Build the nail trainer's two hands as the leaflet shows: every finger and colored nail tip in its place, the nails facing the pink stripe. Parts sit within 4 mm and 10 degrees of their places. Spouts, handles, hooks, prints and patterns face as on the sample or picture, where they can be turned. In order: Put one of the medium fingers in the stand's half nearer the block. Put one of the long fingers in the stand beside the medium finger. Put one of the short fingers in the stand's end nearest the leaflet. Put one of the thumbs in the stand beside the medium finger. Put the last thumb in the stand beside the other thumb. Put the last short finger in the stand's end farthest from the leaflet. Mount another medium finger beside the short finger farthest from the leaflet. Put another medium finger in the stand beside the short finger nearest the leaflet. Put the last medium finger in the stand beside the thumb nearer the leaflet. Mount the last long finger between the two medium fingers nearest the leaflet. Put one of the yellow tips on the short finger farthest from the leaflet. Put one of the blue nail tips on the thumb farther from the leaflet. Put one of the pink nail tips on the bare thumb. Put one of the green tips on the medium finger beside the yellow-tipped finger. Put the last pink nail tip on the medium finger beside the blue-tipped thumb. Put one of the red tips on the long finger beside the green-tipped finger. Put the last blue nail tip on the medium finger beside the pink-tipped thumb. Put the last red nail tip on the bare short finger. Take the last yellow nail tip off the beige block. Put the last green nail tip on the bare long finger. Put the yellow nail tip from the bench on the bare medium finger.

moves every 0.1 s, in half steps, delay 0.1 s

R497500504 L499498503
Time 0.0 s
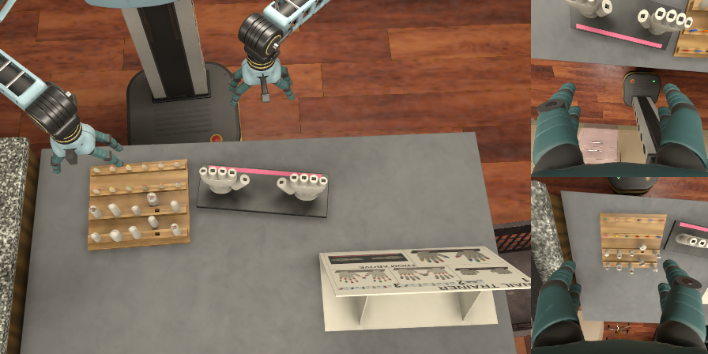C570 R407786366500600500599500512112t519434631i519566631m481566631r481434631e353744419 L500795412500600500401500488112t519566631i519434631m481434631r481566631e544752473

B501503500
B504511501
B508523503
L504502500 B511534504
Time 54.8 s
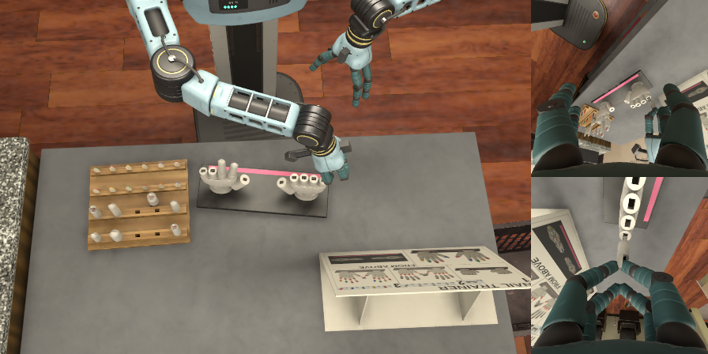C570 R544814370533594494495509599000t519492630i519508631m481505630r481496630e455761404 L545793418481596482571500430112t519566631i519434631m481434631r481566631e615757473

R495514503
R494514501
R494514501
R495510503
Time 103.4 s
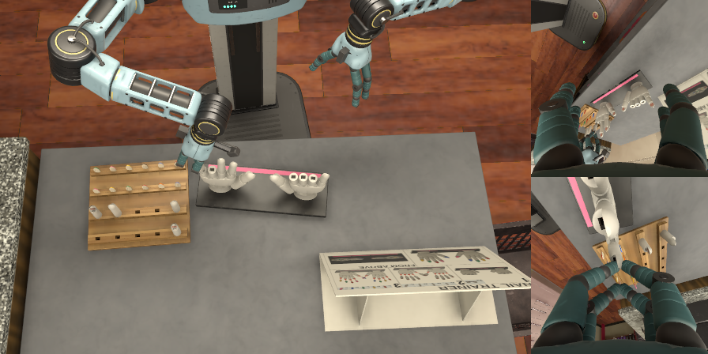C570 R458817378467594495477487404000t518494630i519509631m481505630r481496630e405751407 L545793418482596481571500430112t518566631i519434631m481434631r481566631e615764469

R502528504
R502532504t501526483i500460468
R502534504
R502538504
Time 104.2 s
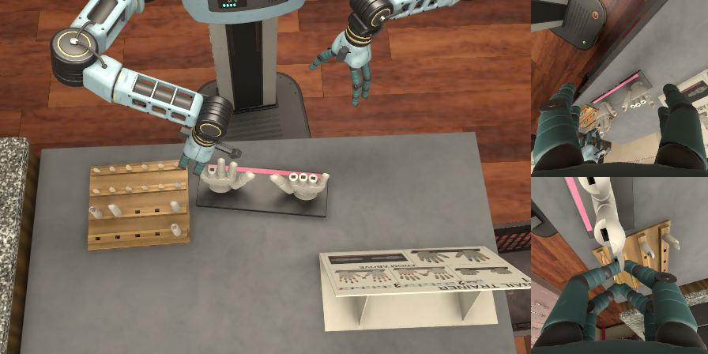C570 R458821379467594494476486404000t518497628i519512631m481505630r481496630e406752406 L545793419482596481571500430112t518566631i519434631m481434631r481566631e615764469

Rt501522485
hold
hold
R501512502t500512494i500475487m500479487r500521487
R499502503t500500501i500499500m500499500r500499500
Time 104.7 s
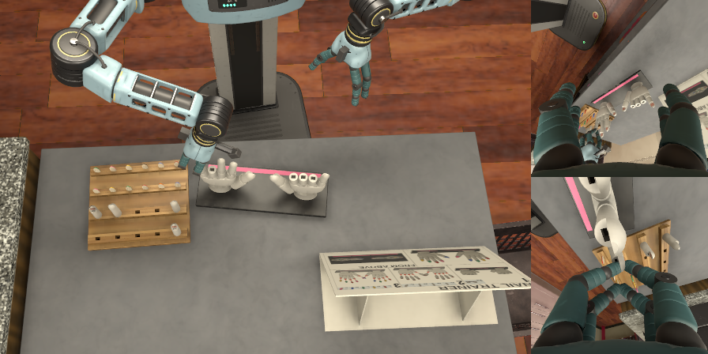C570 R458821379467594494476486404000t518497627i519513631m481506630r481496630e406752406 L545793419482596481571500430112t518566631i519434631m481434631r481566631e615764469

R498500501t500497501i500502500m500502500r500498500
R499498498t500495501i500503500m500504500r500496500
R498496496t501492501i500504499m500508500r500492500
R496492497t501489502i500504499m500508500r500492500
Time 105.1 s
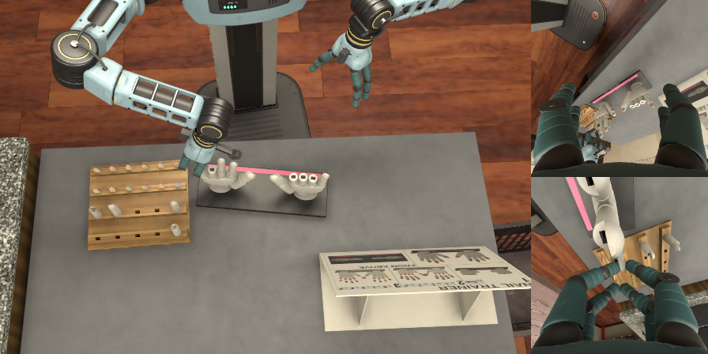C570 R458821378467594496477487404007t518492628i519516631m481510630r481491630e406752406 L545793418481597482571500430112t518566631i519434631m481434631r481566631e615764469

R493476499t501488503i500501500r500493501
R488462500500498500500t501488503m500504501r500495501
R478456489498494501500t500496501
R467466473499486503500t500501500i500499500
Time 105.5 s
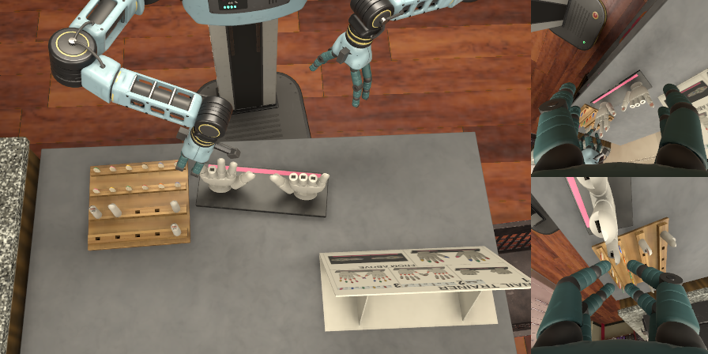C570 R457816378466594495478487403022t519480631i519517631m481516631r481484631e405750407 L545793418481596481571500430112t518566631i519434631m481434631r481566631e615764469

R448498446498474505500t500504500r500499500e481494511
R435534426498462508500t500504500i500498500m500499500r500501500
R433560420497458511500t500503499i500493498m500493498r500507498
R442570427497460511500t500501500i500499500m500499500r500501500
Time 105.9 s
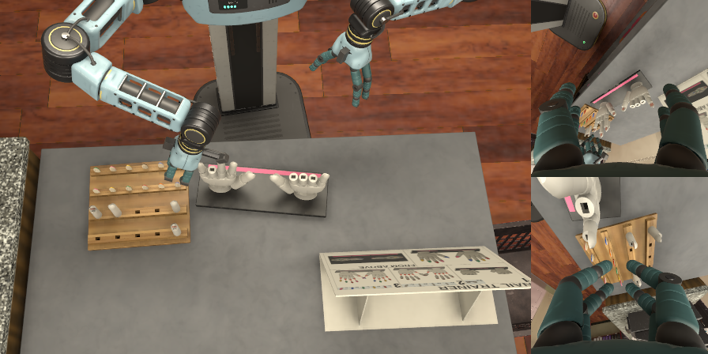C570 R448818367464593489495486401015t519484631i519515631m481515631r481485631e401751409 L545793418481596481571500430112t518566631i519434631m481434631r481566631e615764469

R456566444498468508500
R470554462498478505500
R482538480497488504500
R491524491
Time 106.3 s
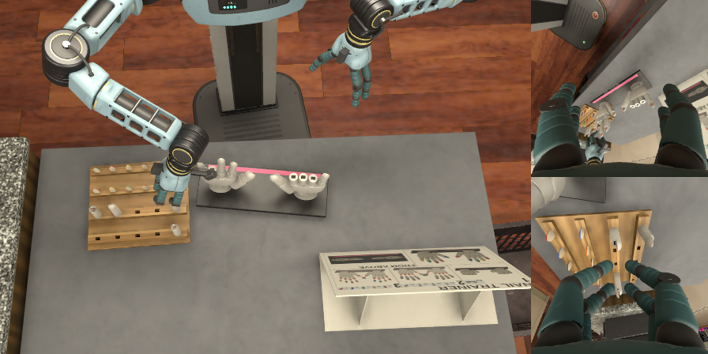C570 R442828359463591483510486401015t519484631i519515631m481515631r481485631e400755408 L545793418482597481571500430112t518566631i519434631m481434631r481566631e615764469

R496512497
hold
hold
hold
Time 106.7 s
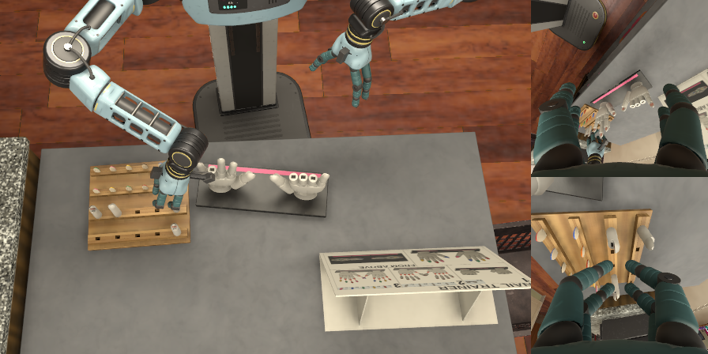C570 R441829359462591482510485402015t519484631i519515631m481515631r481485631e401755408 L545793418482597481571500430112t518566631i519434631m481434631r481566631e615764469

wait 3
R500512500500498500500
R500524500500496500500
R500536500
R500540500
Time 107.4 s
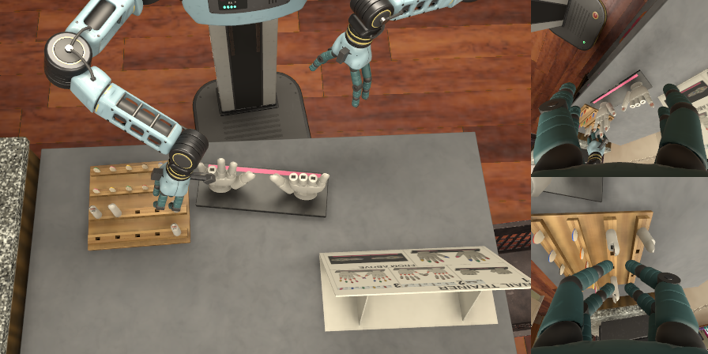C570 R442832358463591482512485402015t519484631i519515631m481515631r481485631e401757408 L545793418482597481571500430112t518566631i519434631m481434631r481566631e615764469

R499536503
R499526503t500505500i500495500m500495500r500505500
R499516503
Rt500505500i500495500m500495500r500505500
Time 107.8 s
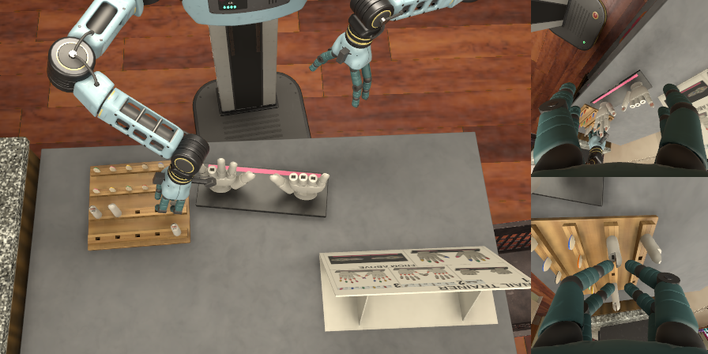C570 R441837359463591482512485402009t519487631i519513631m481512631r481488631e402759407 L545793418482597481571500430112t518566631i519434631m481434631r481566631e615764469

Rt500505500i500495500m500495500r500506500
Rt500505500i500495500m500495500r500505500
Rt500499500i500499500m500495500r500505500
Rt500506497i500490495m500492496r500508496
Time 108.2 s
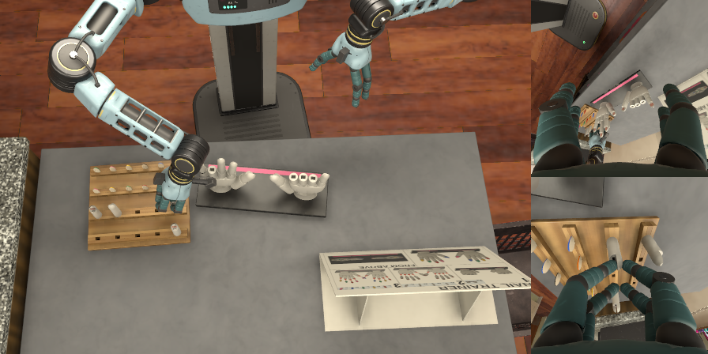C570 R442838359463591482512485402004t519490632i519511632m481507631r481493631e402759407 L545793418482597481571500430112t518566631i519434631m481434631r481566631e615764469

Rt500517491i500474485m500477486r500523486
Rt500527484i500463473m500465473r500535473
R499490503t500528482i500461469m500463469r500537469
R499480503
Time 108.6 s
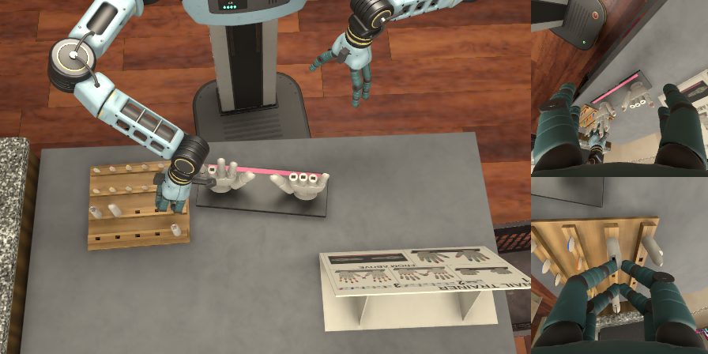C570 R442838359463591482512485402000t519492630i519509631m481505630r481495630e402759407 L545793418482597481571500430112t518566631i519434631m481434631r481566631e615764469

R499462503i500460469
R498450501
R498442501
R498446501
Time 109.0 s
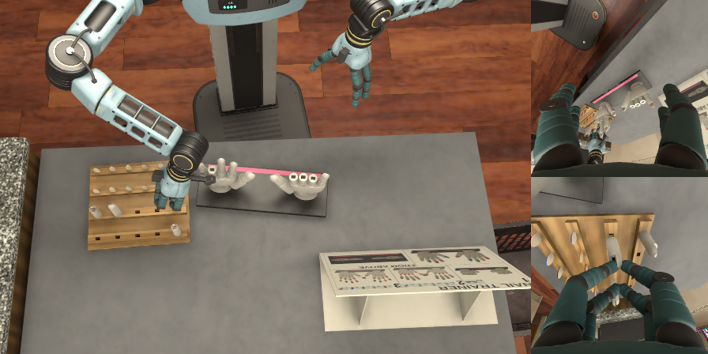C570 R442831358463591481512485402000t519493630i519509631m481505630r481495630e401756408 L545793418481597481571500430112t518566631i519434631m481434631r481566631e615764469

R499462503
hold
R499492503
hold
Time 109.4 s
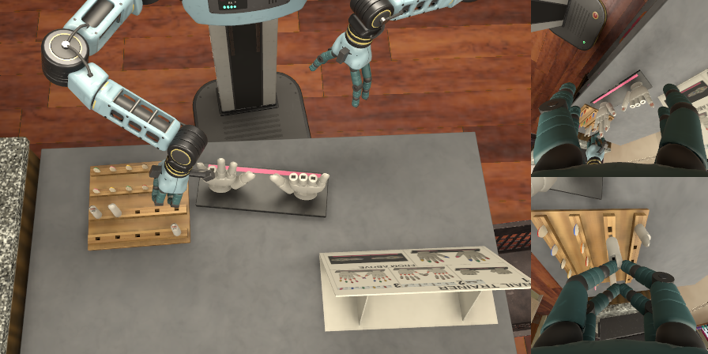C570 R442826358463591482512485402000t519493630i519509631m481505630r481495630e400755409 L545793418482597481571500430112t518566631i519434631m481434631r481566631e615764469

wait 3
R501478502
R504452507
R520418519501508497500
R539394538500516496500
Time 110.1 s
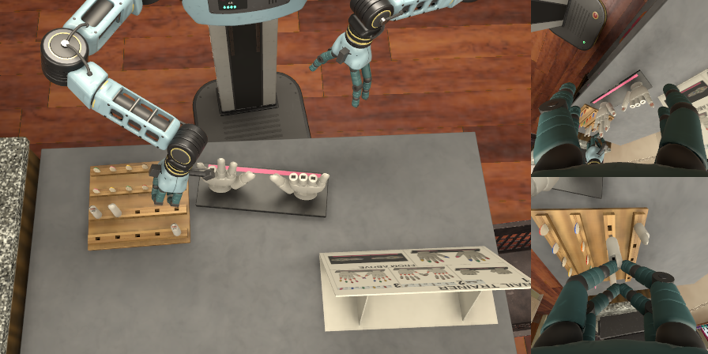C570 R442822359463591482512485402000t519493630i519509631m481505630r481495630e400752409 L545793418482597481571500430112t518566631i519434631m481434631r481566631e615764469

R563382557499524494500e530446500
R579384573499528494500
R586404578497530495500
R583434577500526496500
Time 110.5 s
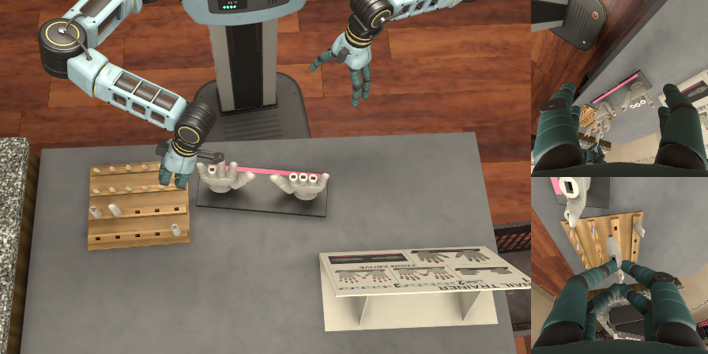C570 R452804367464592485499484401000t519493630i519509631m481505630r481495630e404744409 L545793418482597481571500430112t518566631i519434631m481434631r481566631e615764469

R569480563501522497500
R552518545501516497500
R531544527
R517552514
